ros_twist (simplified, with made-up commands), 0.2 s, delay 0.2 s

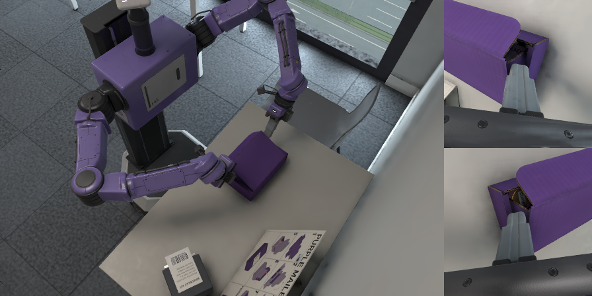R 506 -73 101, -1 49 -87, -3 87 49, 0. L 498 141 101, 3 -50 -87, -4 87 -50, 0. Base. Camera 868 -528 1230, -34 39 -86, 74 67 1

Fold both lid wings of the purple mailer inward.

right_twist: {linear: {x: -0.063, y: -0.064, z: 0.108}, angular: {x: -0.06, y: -0.19, z: -0.02}}
right_gripper: {position: 0.000}
left_twist: {linear: {x: 0.086, y: 0.052, z: 0.133}, angular: {x: -0.10, y: 0.12, z: 0.01}}
left_gripper: {position: 0.000}
cmd_vel: {linear: {x: 0.000, y: 0.000}, angular: {z: 0.00}}
